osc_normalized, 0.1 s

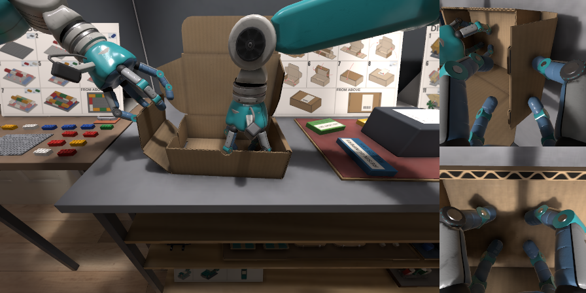R 457 -55 13, 0 -1 -100, 74 67 -1, 47, tips 0 -33 121, 27 0 120, 0 27 120, -27 0 121. L 473 130 116, -3 -64 -77, -68 57 -46, 61, tips 0 38 123, 37 0 123, 0 -37 123, -38 0 123. Base. Head 0 36. Camera 162 0 240, 81 0 -58, 0 -100 0

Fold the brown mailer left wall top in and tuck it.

[0.000, 0.000, 0.000, 0.000, 0.000, 0.000, 0.16, 0.000, 0.000, 0.000, 0.000, 0.000, 0.000, 0.000, 0.000, 0.000, 0.000, 0.000, 0.000, 0.002, -0.082, 0.022, -0.076, -0.009, 0.004, 0.03, 0.000, 0.000, 0.000, 0.000, 0.000, 0.000, 0.000, 0.000, 0.000, 0.000, 0.000, 0.000, 0.000, 0.000, 0.000, 0.000, 0.000]
